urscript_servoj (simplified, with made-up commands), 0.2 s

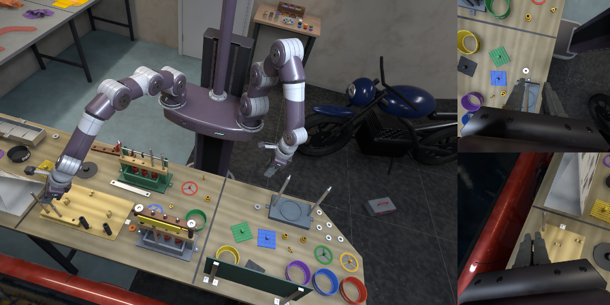R joints 16 62 4 63 -47 33 -101, 636 -451 183, 29 -50 -82, -86 -51 0, 8. L joints 37 5 15 125 11 41 45, 287 320 273, -1 -17 -99, -100 -1 1, 36. Torso joints 717. Base. Camera 976 208 1132, -64 -6 -77, -25 96 13
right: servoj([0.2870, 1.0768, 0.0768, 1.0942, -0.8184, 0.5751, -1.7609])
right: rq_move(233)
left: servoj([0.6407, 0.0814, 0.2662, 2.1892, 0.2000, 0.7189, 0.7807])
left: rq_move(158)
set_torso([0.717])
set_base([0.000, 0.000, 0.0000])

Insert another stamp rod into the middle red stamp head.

right: servoj([0.2851, 1.0661, 0.0724, 1.0991, -0.8088, 0.5828, -1.7710])
right: rq_move(254)
left: servoj([0.6416, 0.0815, 0.2665, 2.1895, 0.2003, 0.7184, 0.7796])
